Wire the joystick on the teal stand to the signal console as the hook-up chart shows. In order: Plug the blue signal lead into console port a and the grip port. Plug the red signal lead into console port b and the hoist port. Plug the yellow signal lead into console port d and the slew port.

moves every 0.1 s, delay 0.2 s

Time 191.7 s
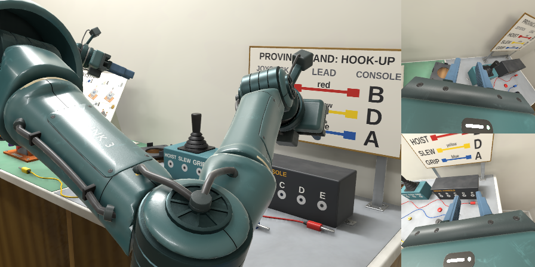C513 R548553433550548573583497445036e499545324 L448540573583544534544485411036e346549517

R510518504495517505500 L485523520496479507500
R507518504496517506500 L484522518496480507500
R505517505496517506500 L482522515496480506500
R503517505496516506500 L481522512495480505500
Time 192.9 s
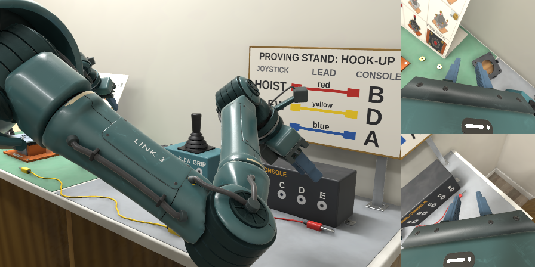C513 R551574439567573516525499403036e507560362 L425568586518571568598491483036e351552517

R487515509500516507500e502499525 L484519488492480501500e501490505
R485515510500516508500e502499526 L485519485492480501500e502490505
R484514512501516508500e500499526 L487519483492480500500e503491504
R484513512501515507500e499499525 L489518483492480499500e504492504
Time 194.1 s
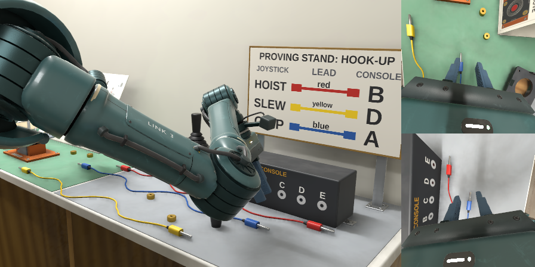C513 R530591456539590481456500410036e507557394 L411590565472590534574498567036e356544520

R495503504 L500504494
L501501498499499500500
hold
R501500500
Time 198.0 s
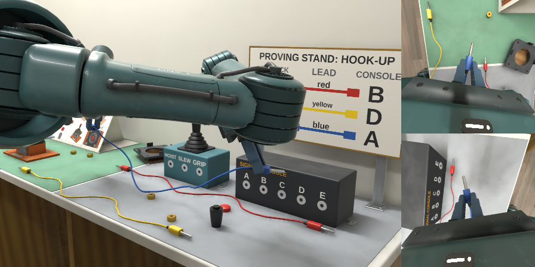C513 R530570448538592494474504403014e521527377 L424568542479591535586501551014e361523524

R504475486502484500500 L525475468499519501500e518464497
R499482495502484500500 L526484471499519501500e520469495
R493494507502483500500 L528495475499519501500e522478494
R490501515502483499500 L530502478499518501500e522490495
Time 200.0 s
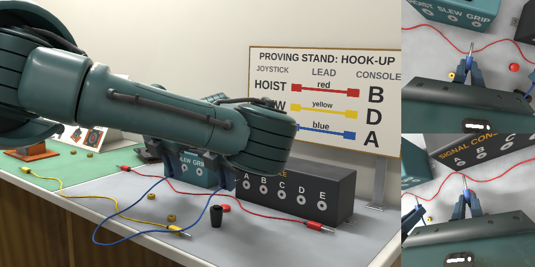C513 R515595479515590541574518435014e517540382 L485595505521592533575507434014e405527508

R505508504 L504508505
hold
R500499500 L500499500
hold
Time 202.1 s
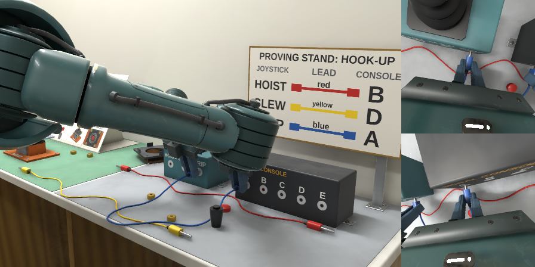C513 R523599490514591540574517435014e514541394 L495597517520592533575507434014e412530500

L508501510
R505500506 L505501506
R503500504 L503501504
R501500502 L500500501
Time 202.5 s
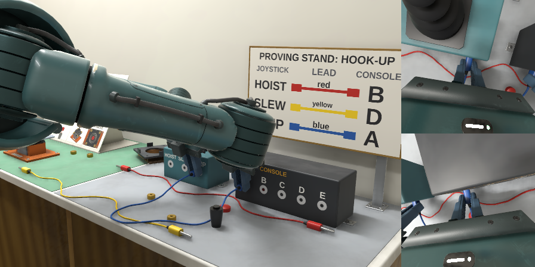C513 R524599491513591540575517436014e514541395 L497597518520592533575507434014e413530500

R499500500 L499500499
R499500499 L498500499
hold
hold
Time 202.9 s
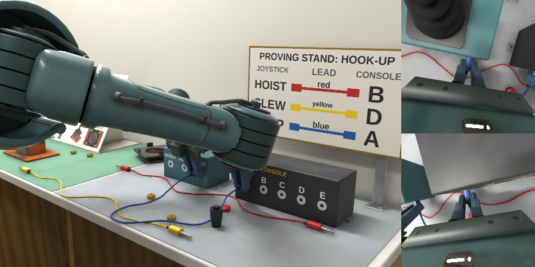C513 R524599491514590541575518436014e515541393 L497597518522592534575507434014e412530502

hold
hold
R499499499500500500512 L498500499500500500512
hold
hold
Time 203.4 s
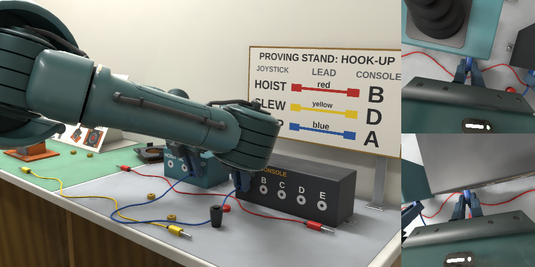C513 R524599491514590541575518436020e514542393 L496597518522591534575507434016e411530502

hold
R500496498500500500510 L499495498500500500510
R498486493 L497485494
R497477487501503500492 L491477494500497500500
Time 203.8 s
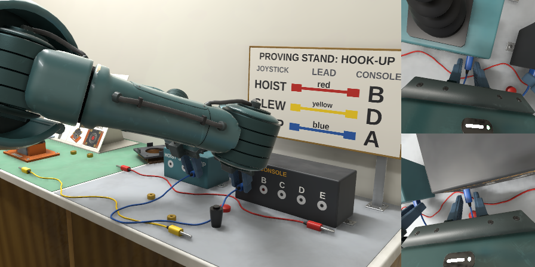C513 R524598491514590541575518436034e515541393 L496597518522591534575507434035e411529502

R499473481501507500500 L482472497500492500500
R502476480501512501500 L475476503500487500500
R505484481502517502500 L472484511500484500500
R507492481502519502500 L471491515500482500500
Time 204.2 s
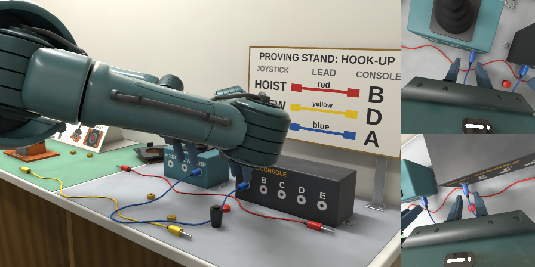C513 R523588484518589541568519429026e517537386 L489586517519591536581506442036e406523508

R508495481502519502500e503496486 L470494516500481500500
R509495482502519501500 L471495516500481499500
R510495483503520501500 L471495517500480499500
R510497483503519501500 L472497517499481499500
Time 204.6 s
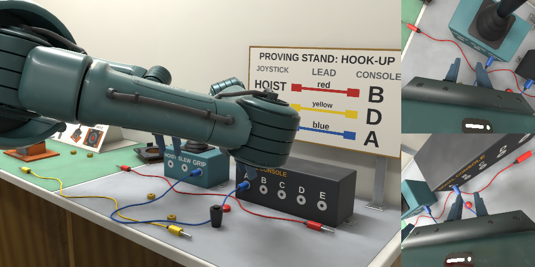C513 R527584476528589537545523413026e519536380 L476583523509591540594505467036e398521513

R511499483502519501500 L473499518499481500500e485496508
R512500484502520501500 L474500519500481500500
R512502485503520501500 L476501519500481500500
R514503486503519500500 L476503520500481499500
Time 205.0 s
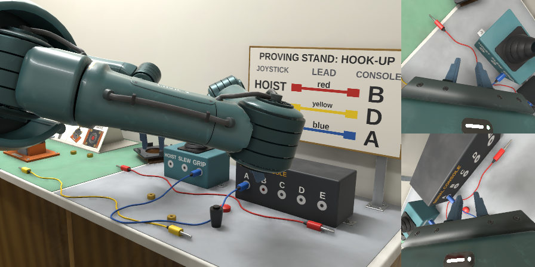C513 R531584469536588531518527405026e519537376 L465582531499591541600504495036e392520517

R515505487502519500500 L477506520500481499500
R516506488502519500500e499500500 L478507521501481500500
R516508488503519500500 L479508522501481500500
R516510488503519499500 L481509522501481499500
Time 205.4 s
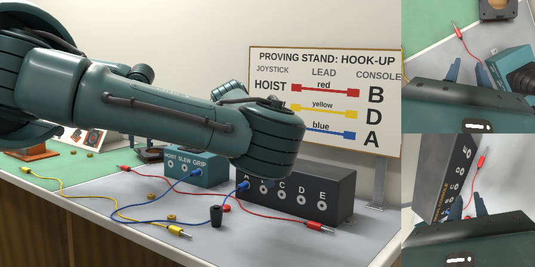C513 R538585463544587523490530405026e519538375 L455584540488591539597502523036e387521519

R516511489502519499500 L482511523500481499500
R516510491502519499500 L483511523500481500500
R516511491502519499500 L483511522501482500500
R514510491502516499500 L486510518501485499500
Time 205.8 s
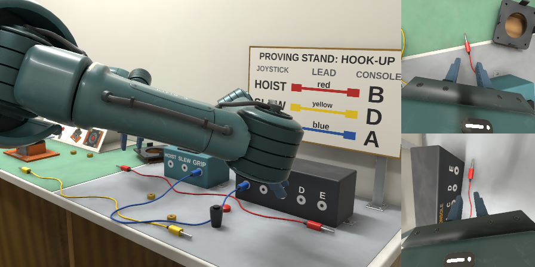C513 R545590458551585513464534413026e518540376 L447588550479591535587501550036e386524519

R510507494502511499500 L490508514500489499500
R506504496501507500500 L495504508500493500500
L498501503
hold
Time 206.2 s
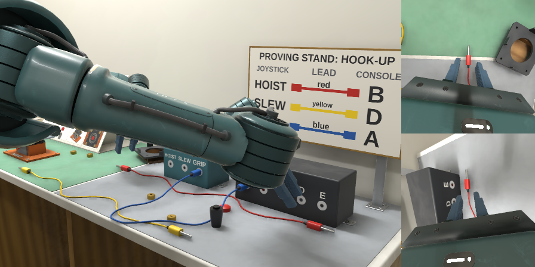C513 R549593455553585505449536422026e517542377 L442592556473591531577500564036e386526519

hold
hold
hold
R505508501 L501508501
R510515502 L502516502
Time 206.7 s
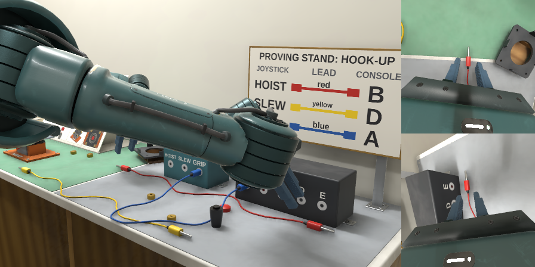C513 R549593455553585505449536422026e517542377 L442592556473591532577500564036e386526519

R512520502 L502521502500501500500
R513520502 L502521502500501499500
R512519502 L501520502
R511516502 L501518501
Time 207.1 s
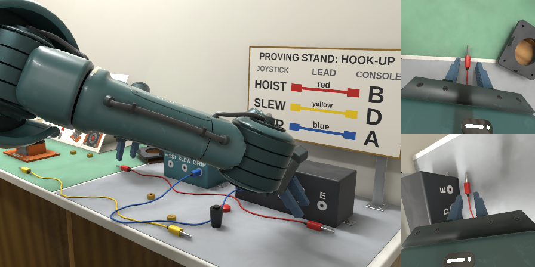C513 R554601456553585505449536422026e516544379 L443599557474591532577500564036e388530517

R510514501 L501516501
R509512501 L500514500
R505507500 L500507500
hold
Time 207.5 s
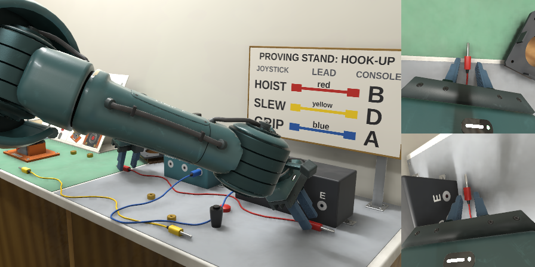C513 R558606456553585504449536422027e515546381 L443606557474591532577500564036e390534516

hold
R503505501500499499489 L501501500500500500480
R504505501
hold
R502503501500500500500
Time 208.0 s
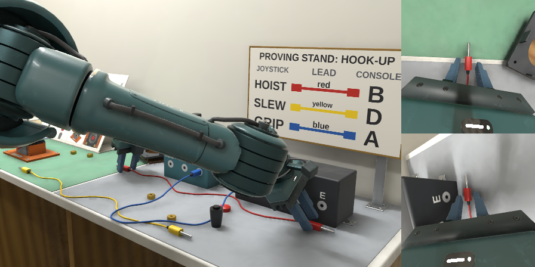C513 R558607456553585504449535421021e515547381 L443607557474591532577500564032e390534515

hold
hold
R502503501501500499492 L500501501500500500492
hold
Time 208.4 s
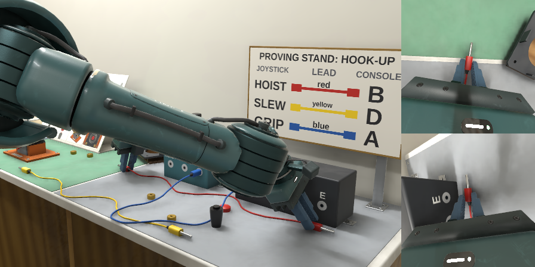C513 R558607456552585504449535421016e515546382 L443607557474591532577499564016e390534515

R501504501500500500491
R501504500
hold
hold
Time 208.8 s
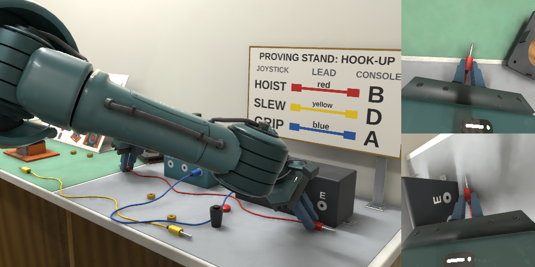C513 R559607457553585504449536422014e515546382 L443607557474591532577499564014e390534516

R499494500 L501491500
R498484500 L502480499
R495469501500499500500 L504468497500501500500
R492461501500497500500e507483494 L505462495500504500500
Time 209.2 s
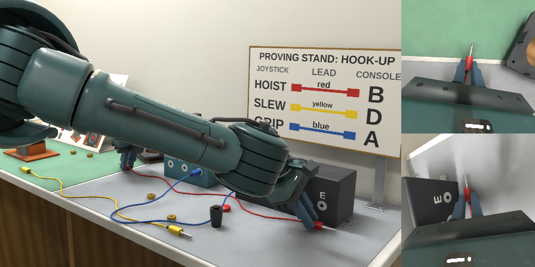C513 R558604457553585505449536421013e515545381 L443603557474591532577499564014e389532516

R489465503499491500500e507483492 L507466492500509499500
R487474505498486501500 L509474490501513499500
R486485507498483501500 L510484488501516499500
R486491507498482501500 L510491488501517498500
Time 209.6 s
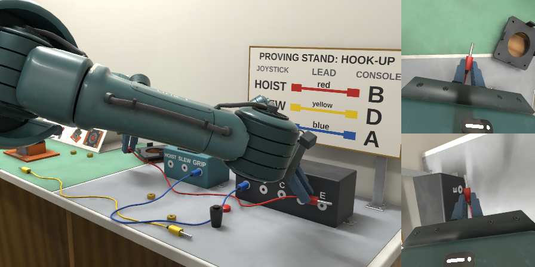C513 R554590458552585510459534415013e518539378 L446589554479591535584498554014e386525519

R486495507497481501500 L510495488501517498500
R486496507497481501500 L510496489501517498500
R486497507498482501500 L510497488500517498500
R486498506498482500500 L510498487500518498500
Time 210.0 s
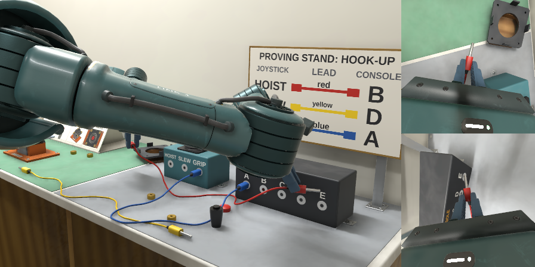C513 R548587461546586520484531406013e519537375 L451586549491591541595495531014e382522521

R486499507498481500500 L509498487500517498500
R486500507497481500500 L510500487500517497500
R486501506497482500500 L510501488500517497500
R485501506498482500500 L510502487500517498500
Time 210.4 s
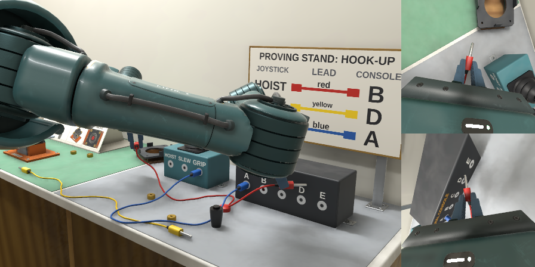C513 R542586464539587529510527404013e519537372 L455585543505591541600492506014e378522522

R485503506498482499500 L509503486499517498500e496499501
R486504506498482499500 L509504486499518498500e494499502
R486505506498482499500e501499500 L509505487500518498500e495501501
R486507506497482499500 L510507486499517498500
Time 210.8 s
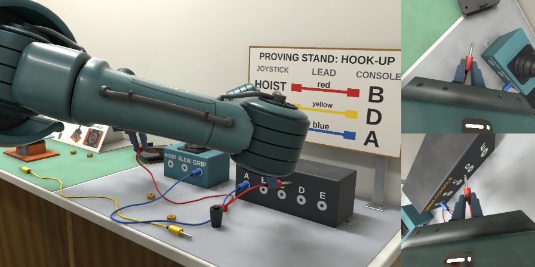C513 R536587467531588536536524410013e519536371 L459587537518591538597489480014e376522522

R486505507498481499500 L510505486499517497500
R485509505498481499500 L508509485499517498500
R485509505498482499500 L509509486499517498500
R486509505498483499500 L509509486499517498500
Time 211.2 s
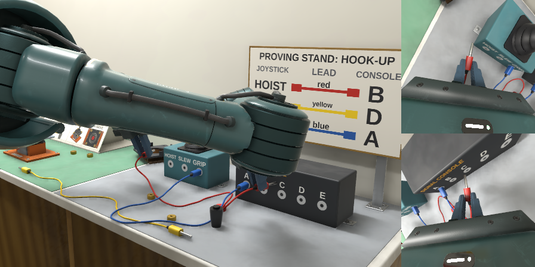C513 R530590469521589540560521422013e519536372 L463590531530591531589486456014e374524523

R489510506498485499500 L508510489499514498500
R492511506499488499500 L508511492499511498500
R497514505499493499500 L507513497499507499500
R501515505500496499500 L505514501
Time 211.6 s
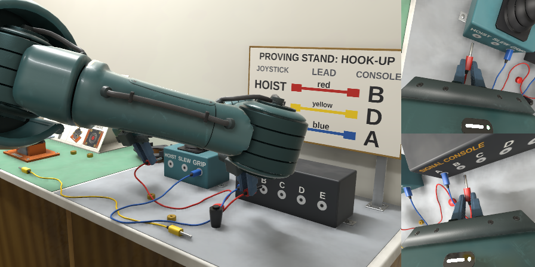C513 R525594472514590542576518437013e519538373 L466594527537590522577483438014e373527523

R502509503 L503509502500501500500
R501503501500500500500
hold
hold
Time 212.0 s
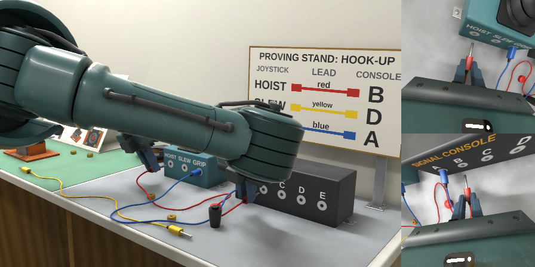C513 R525598473513590542578517440013e518539375 L468598527538590520575483436014e375529522

hold
hold
hold
R503497504 L503500505
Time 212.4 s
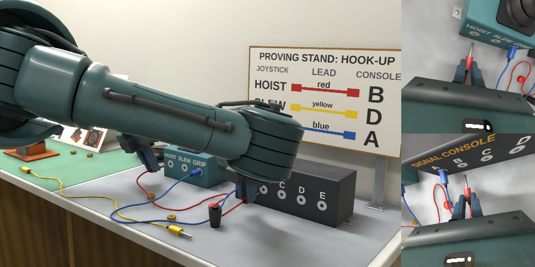C513 R525598473513590542578517440013e518539375 L468598527538590520575483436014e375529522

R506496508500501500500 L506500509
R507497510 L507501509
R506499508 L506501507
R506499507 L506500506
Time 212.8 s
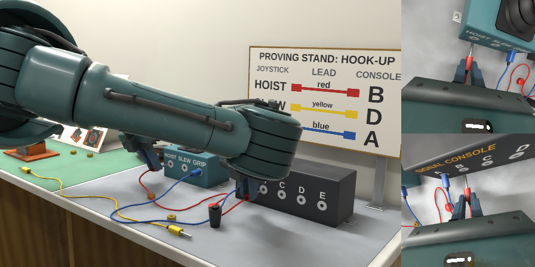C513 R527597476513590542577517439013e518539377 L470598530538590520575483436014e376529521

R506499506 L506499507
R507500508 L508500509
R509500511 L509500511
R510500512 L510500512
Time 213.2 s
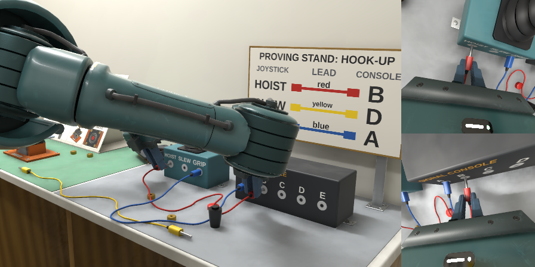C513 R530597478513590542577517439013e518539381 L473598533538590520575483436014e379530521

R511500513 L511501514
R512499514 L512501515501500499500
R514499516 L514501517e511499496
R510499512 L510501512e508496498
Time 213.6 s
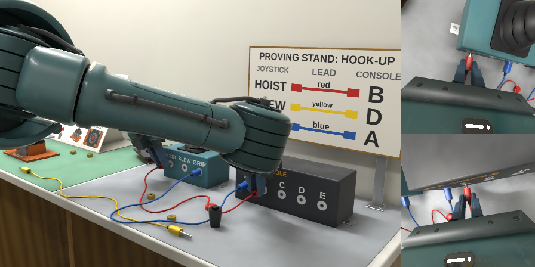C513 R532597482512591540577517439013e517539386 L475598536537591519575483436014e383530519

R507499509 Le504499499
R505499506 L506500508
R503499504 L504500505
R501499501 L502500503
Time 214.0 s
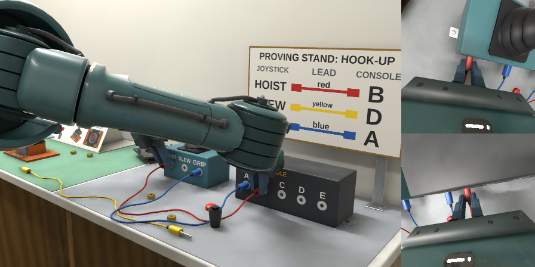C513 R533597482512591540577517438013e517539387 L476598536537591519575483436014e384529519

R499499499503500498500 L500500501
L500500501
L500500501
hold
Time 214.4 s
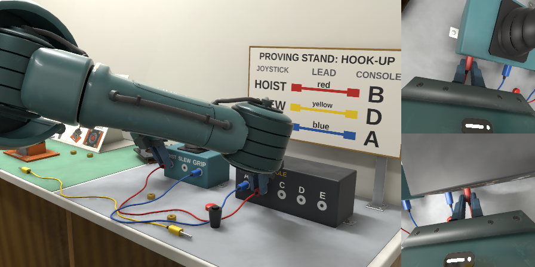C513 R533597482514590542577517439013e517540384 L476598536538590520575483436014e383529520

hold
R499500499500500500512 L500500501501500499512
hold
hold
R500500500
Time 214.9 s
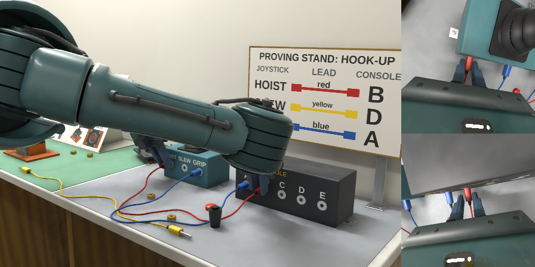C513 R533597482514590542577517439026e517540384 L476598536538590520574483435025e382529520

R499495498500500500510 L498495498500500500510
R498486494 L494486496
R495478489500502500500 L485477497500497500500
R491474485499505500500 L474473501501493501500
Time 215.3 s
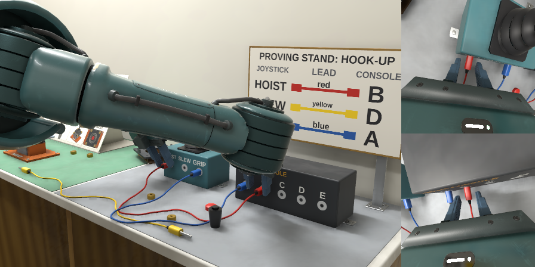C513 R532595481514589542577517439036e518539383 L475595535539590520574483435036e381528520

R487478485499508500500e504488489 L466478505501488501500
R486487488498512499500e502492496 L461487510500484502500
R485495490498514499500e501496500 L458494514500482502500
R484497492498514500500 L457496515500481502500
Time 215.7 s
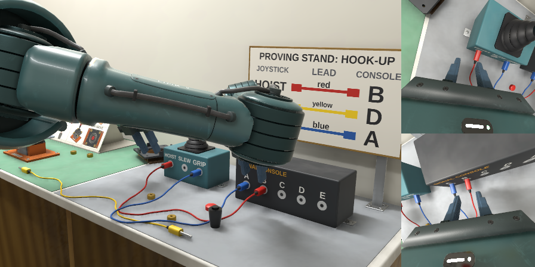C513 R528586475520590539569515430036e519534378 L461586537533590527584484449036e369522524

R483497490498514500500 L456497513500481502500
R482498489498514500500 L456496512500480503500
R482499489498514499500 L456498512500480503500e476493500
R482500489497514499500 L456499511500481502500
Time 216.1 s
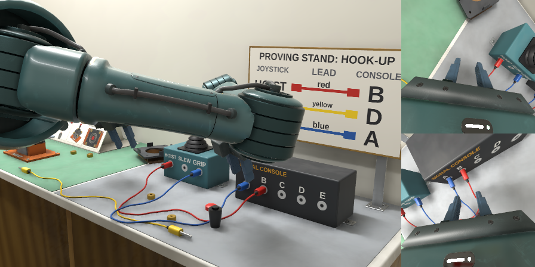C513 R520584471528591532553513416036e519534379 L442585543522591535596487475036e357521525

R481501489497515500500 L454500510500481502500
R481501489498515500500 L455500509500481503500
R481504488498514500500 L455502508499481503500
R480505488498514501500 L455503507499481502500
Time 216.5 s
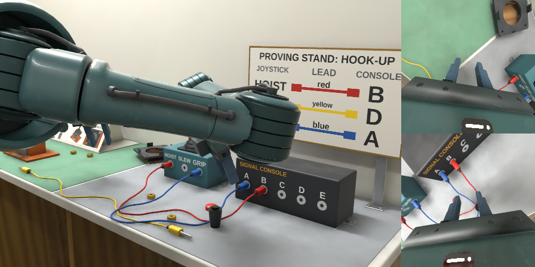C513 R512584466534591521534509406036e519536383 L423584548508591540599490503036e345519524

R479505488498514501500 L455504506499481502500
R479506488497514500500 L456505505499481503500
R478508488497515500500 L455507504499480503500e478498493
R477508488498515501500e495504513 L455508504499480502500
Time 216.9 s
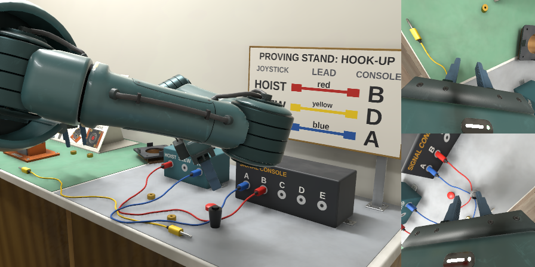C513 R504586461538592511514506401036e517539387 L404586550494592539595493531036e334520521

R477509487498514501500e496499513 L456508503499481502500
R477510487498514501500e496498514 L456509502498481502500
R477510489498514501500e497497514 L458509501498481501500
R477510489498514502500e496497515 L459509500498482501500
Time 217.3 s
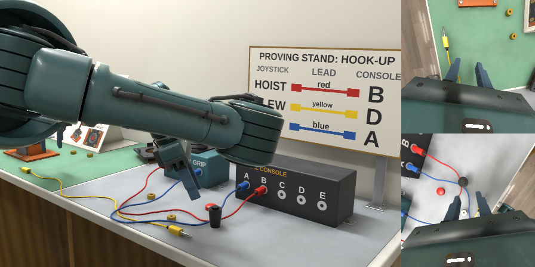C513 R494590455538592500492503400036e515539393 L385589552481592534582496557036e324519517

R480508490498512501500e496498513 L466508500499485502500
R486506492498509501500e497498509 L476505500499489501500
R491505496499505501500e498498506 L485503500499493501500
R496502498
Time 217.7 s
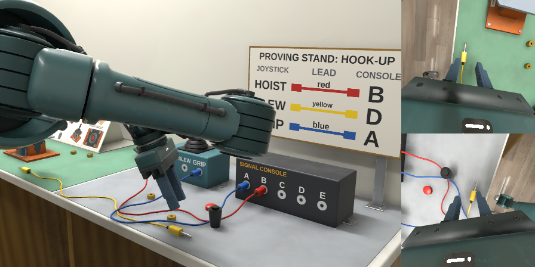C513 R486593451536593491475500403036e514538398 L370593552473592527567498574036e317520514

L499501500500499500500
hold
hold
hold
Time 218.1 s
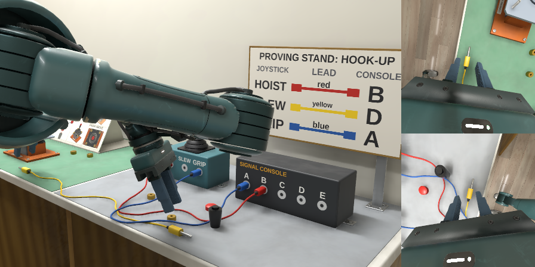C513 R485594451536593490473500404036e514538398 L368593552472592526565499576036e316520513

R501508500 L501506500
R501515499 L501513499500500501500
R501519499 L501517499
R501519500 L501517500
R501518500 L500518500499499500500
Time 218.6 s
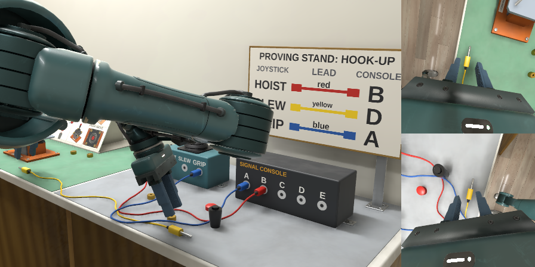C513 R485598450536593490473500404036e513540398 L368597551471592526565499576036e318521514

R501516500500500499500 L501517501
R500514501 L501515501500500500500
R500513500 L500512500
R500507500 L500507500
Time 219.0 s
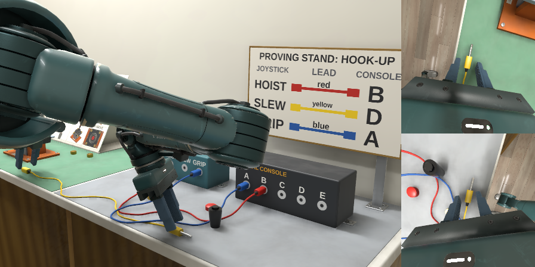C513 R485606450536593490473500404036e512544398 L369604552471592525564500577036e321523515

R500502500 L500503500
hold
R500502500500500500471 L500500500500500500471
hold
